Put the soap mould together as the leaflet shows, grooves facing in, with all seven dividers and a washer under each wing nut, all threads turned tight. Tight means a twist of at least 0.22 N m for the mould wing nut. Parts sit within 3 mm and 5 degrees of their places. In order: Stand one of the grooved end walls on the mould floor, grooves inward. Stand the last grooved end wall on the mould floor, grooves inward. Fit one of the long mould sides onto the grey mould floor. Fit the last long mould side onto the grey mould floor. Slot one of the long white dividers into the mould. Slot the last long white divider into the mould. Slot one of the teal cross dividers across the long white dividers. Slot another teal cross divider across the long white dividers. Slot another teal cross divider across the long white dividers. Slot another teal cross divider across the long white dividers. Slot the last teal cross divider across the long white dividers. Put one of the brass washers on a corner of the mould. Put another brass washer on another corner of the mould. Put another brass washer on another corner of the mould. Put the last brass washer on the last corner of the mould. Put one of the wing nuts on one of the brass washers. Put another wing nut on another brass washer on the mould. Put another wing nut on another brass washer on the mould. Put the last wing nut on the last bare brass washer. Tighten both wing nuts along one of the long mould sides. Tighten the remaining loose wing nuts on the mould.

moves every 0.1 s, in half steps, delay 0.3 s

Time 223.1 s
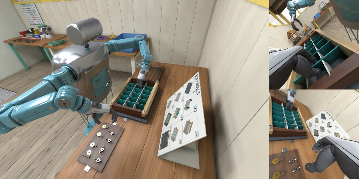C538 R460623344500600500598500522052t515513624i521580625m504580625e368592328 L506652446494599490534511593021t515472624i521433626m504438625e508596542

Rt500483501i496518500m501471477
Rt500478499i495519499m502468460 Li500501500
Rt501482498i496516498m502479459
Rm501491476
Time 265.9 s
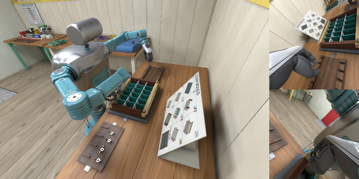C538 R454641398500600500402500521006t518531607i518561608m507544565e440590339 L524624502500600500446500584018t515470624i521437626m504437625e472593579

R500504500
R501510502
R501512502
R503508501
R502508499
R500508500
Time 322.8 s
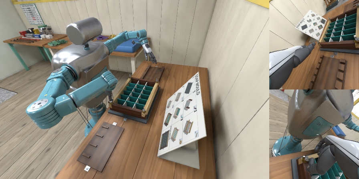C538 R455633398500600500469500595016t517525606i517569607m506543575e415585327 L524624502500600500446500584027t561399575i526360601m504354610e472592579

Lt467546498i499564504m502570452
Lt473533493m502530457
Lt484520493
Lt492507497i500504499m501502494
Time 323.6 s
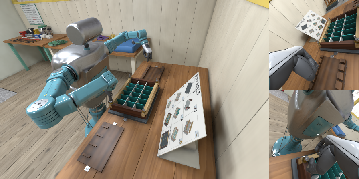C538 R455633397500600500469500595016t517525606i517569607m506543575e415585327 L524624502500600500446500584000t523453582i517450625m506457575e472592579

Rt542553479i504564489m498592537
Rt518558468i507546485m499601509
Rt495547471i509524485
Rt491527481i507508493
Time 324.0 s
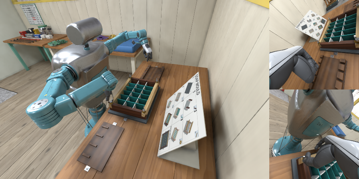C538 R455634398500600500469500595019t554548607i517605617m504558613e415585327 L524624502500600500446500584000t521456580i517453624m506457575e472592579

Rt491511491i502498502m500503497
Rt496491507i493472521m500470516
Rt491475514i490439529m500424511
Rt481461513i493418519m502404474
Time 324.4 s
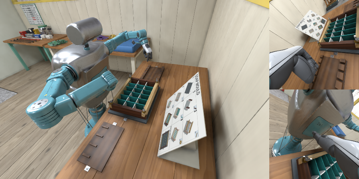C538 R455633397500600500469500595027t561602574i526641600m504647608e415585327 L524624502500600500446500584000t521456580i517453624m506457575e472592579

Rt468454501i498436506m502429455
Rt473465494i500467497m502470459
Rt483478494i500490498
Rt491490497i500496499m500498493
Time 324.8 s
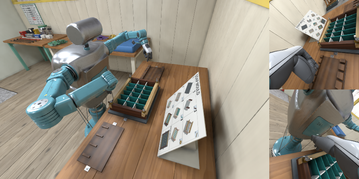C538 R455633397500600500469500595000t545574588i516571629m504557607e415585327 L524624502500600500446500584000t521456580i517453624m506457575e472592579

Rt495498498i501496499m500500495
R500502496507494502500t497498499e501498502 L494502496498506501500
R503504490515484507500 L485506489496516500500
R504510483526472514500 L472510476492532501500
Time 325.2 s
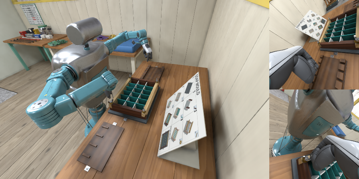C538 R455633397500600500469500595000t523545581i517550625m506543577e415585327 L524624502500600500446500584000t521456580i517453624m506457575e472592579

R507514480535462519500 L461514465488546502500
R507514480535462519500 L451520454484558502500
R505512485529468515500 L442524447480568503500
R503520490516480509500 L436524443478574504500
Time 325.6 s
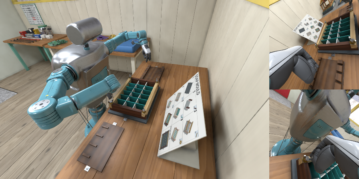C538 R455635396492599513456485589000t521544581i517548625m506544574e418590328 L520625498499600496460503592000t521456580i517453624m506457575e472592579

R501532497506492504500 L435524441478578504500
R492530501 L435526441480578503500
R482514504 L437524440480576503500
R475508507 L443522445480570503500
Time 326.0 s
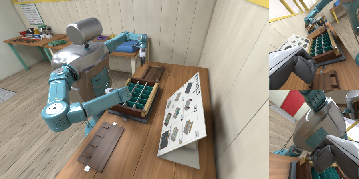C538 R456638393479594527443466574000t521544581i517548625m506544574e423596329 L508630487493598484507516598000t521456580i517453624m506457575e478592576

R474508512e490496495 L449520451482562503500e562502444
R479508519 L461514464485548501500e550500451
R489500523i499504501 L471510475490532502500
R499500526 L484518487494518500500
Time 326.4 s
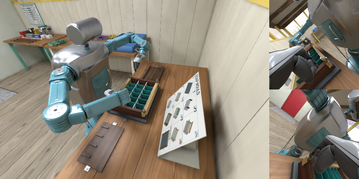C538 R453641395479594527443466574000t521544581i518546624m506544574e421596329 L495635475480595478554530579000t521456580i517453624m506457575e492593565

R508500522i499504501 L494532496
R510502515i499504501 L500530500
hold
hold
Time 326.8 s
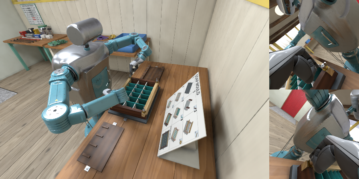C538 R451641399479594527443466574000t521543580i518545623m506544574e423596329 L489639470475594476569534563000t521456580i517453624m506457575e497594560

Ri499505502
hold
R502494499i499505502 L499500498
R500478500i499506502 L492500490
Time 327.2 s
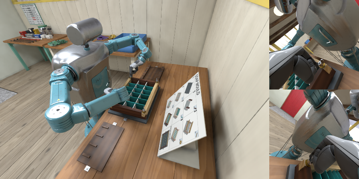C538 R452641400479594527443466575000t521543580i518545624m506544574e423596330 L490641470475594476569534563000t521456580i517453624m506457575e497595560

R509468495 L485500482
R535478480i499503501e515486507 L479500484i499497501
R553498470e526494514 L477502489i499496502
R537522478i500497499e521506511 L475502501
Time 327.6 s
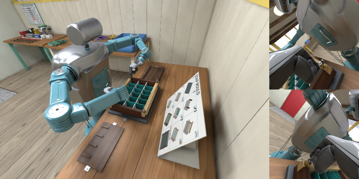C538 R453638400479594527443466575000t521544580i517551626m506544574e423595330 L488641468475594476569534564000t521456580i518456623m506457575e498595559

R509532490i501496499 L477498507
R490522491 L488482507
R480506486 L500470511
R472498489 L516478537i500499500
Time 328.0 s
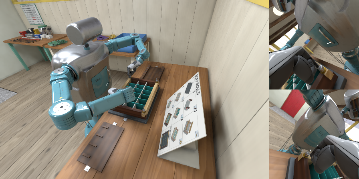C538 R460641396479594527443466574000t521544580i517550625m506544574e427596331 L484641468475594476569534564000t521456580i517453624m506457575e497594559

R469498497 L523498555
R468500506 L515520541i500501500
R471500515 L509530512i500501500
R480500520i499503501 L512522491i500502500
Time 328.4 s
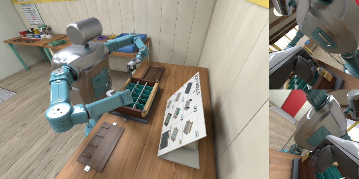C538 R454641394480594527443466575000t521544580i518545624m506544574e422596329 L487638475475594476569535564000t521456580i517451625m506457575e493594564

R488500526i499505502 L514508482i500501500
R502502527i499506502 L512498476
R510498522i499506502e520494507 L510498469
R508482510i499506502 L500498466e521494477
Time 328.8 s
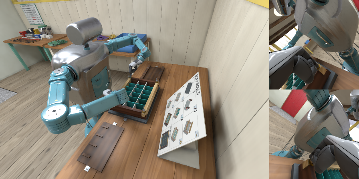C538 R451641397479594527443466575000t521544580i518544623m506544574e421596329 L488641474474594477569535563000t521456580i517453624m506457575e494595563

R509470496 L489500472e516490481
R533476481 L479498478500500500500e509494490
R553496471 L474500486
R539522479i500498499 L474502499i499495502
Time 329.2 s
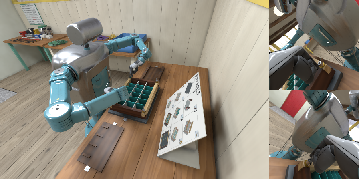C538 R452638400479594527443466575000t521544580i517551625m506544574e423595330 L489641469475594477569534564000t521456580i518456623m506457575e498594559

R511532489i500497499 L477498507
R489522489i500497499 L485480506i499495502
R480506486 L498468511
R472498489 L514478537
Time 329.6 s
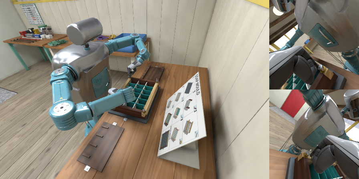C538 R460641396479594527443466574000t521544580i517549625m506544574e427596331 L484641468475594477569534564000t521456580i517453624m506457575e498594559

R469498497i500498499 L523498555
R468500506i500501500e480494493 L517520540i500501500
R471500513i500502501 L509530512
R480500520i499504502 L512522491i500501500
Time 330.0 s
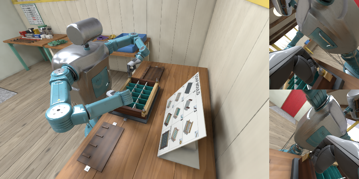C538 R455641394480594527443466575000t521544580i518545624m506544574e422597329 L486637474475594476569534564000t521456580i517451625m506457575e493594564

R488502526 L514508482
R502502527i499505502 L514500474
R510498522i499505502 L508498469
R508480510i499505502 L499498468
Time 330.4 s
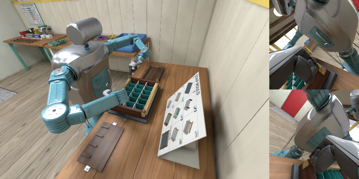C538 R451641397479594527443466575000t521544580i518545623m506544574e421596329 L488642474474594477569535563000t521456580i517453624m506457575e494595563

R510470498 L489498472
R535476480i499503501e515486505 L479500478i499497501
R553496471e528494511 L475500486i499496501e503494497
R539522479i500499500e521506509 L474502499
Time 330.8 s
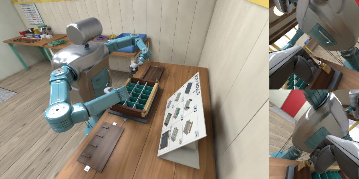C538 R452638400479594527443466575000t521544580i517549625m506544574e423595330 L489641469475594477569534563000t521456580i518456623m506457575e498595559

R509532490i500498499 L477496507i499496501
R489522489i500497499 L483480506
R480506486 L498470511i499495502
R475498490i500501500 L514478537i499495502
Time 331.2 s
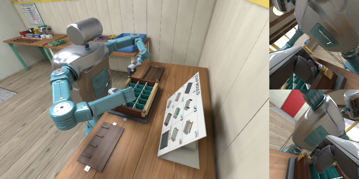C538 R460641396479594527443466574000t521544580i517549625m506544574e427596331 L484641467475594477569534564000t521456580i518455623m506457575e498594559

R469498497i500498500 L523498555i499494502
R466500506i500501500 L517520540i500499500
R471500513 L509530512i500502499
R480500520 L512522491
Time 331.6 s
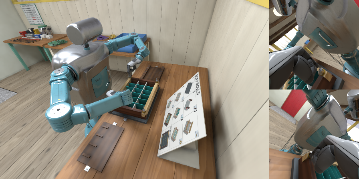C538 R455641394480594527443466575000t521544580i518545623m506544574e423596329 L486638474475594476569534564000t521456580i517450625m506457575e493594564

R490500525i499505502 L514506482i500502500
R502502527 L512498476
R508498522 L508498469
R506482511i499504501e507486502 L500500466i500501500
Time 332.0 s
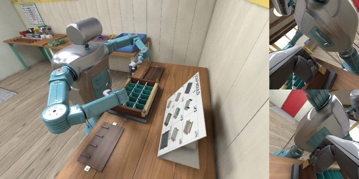C538 R451641397479594527443466575000t521544580i518544623m506544574e421597329 L488642474474594477569535563000t521456580i517453624m506457575e494595563

R510470498i499504501 L489500472i500499501e516492481
R535476480i499504501 L480500480i499496501
R553496471i499506502 L474500486i499494502
R539520479i500500501 L473500497i499493502
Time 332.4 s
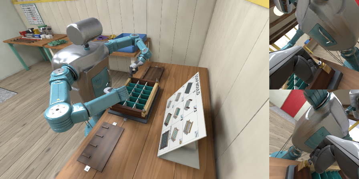C538 R452639400479594527443466575000t521544580i517549624m506544574e423595330 L489642469475594477569534563000t521456580i518458622m506457575e498595559

R511532489i500497499 L477496507i499492503
R489522489 L485480506
R480506486e479492491 L498470511i499494502
R474500488e475490490 L514478537
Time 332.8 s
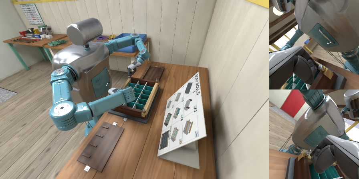C538 R460641396479594527443466574000t521544580i517551625m506544574e427597331 L484641467475594477569534564000t521456580i518454624m506457575e498594559

R469498497i500502501 L523498555
R468500506 L515520539i500502499
R474500510i500503501 L506532515i500503499
R486500507i499504501 L503522501i500503499
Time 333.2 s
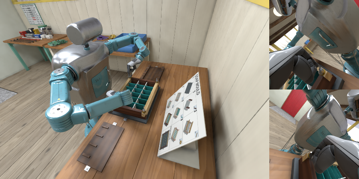C538 R455642394480594527443466575000t521544580i518545623m506544574e423596329 L486638474475594476569534564000t521456580i517448626m506457575e493593564

R493500505 L500508500
Ri499504501 Li500501500
Ri499508502
hold
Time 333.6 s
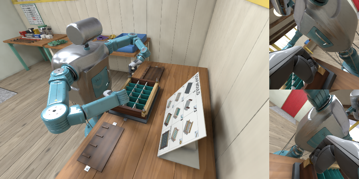C538 R452642395479594527443466575000t521543580i518544623m506544574e420596329 L487642476475594477569535563000t521456580i517452625m506457575e493595565

R497500510i498509503 L506498493
R493500520i499506502 L514498486
R497500525i499507502 L516498479
R507502525i499506502 L511498472
